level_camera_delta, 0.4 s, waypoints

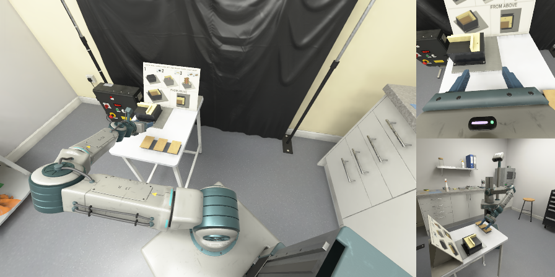R -357 660 655, 17 56 81, 98 -1 -21, 76. Base. Camera 761, 0 77 64, 100 0 0

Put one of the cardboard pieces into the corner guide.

R508537405500500500501 B500500500
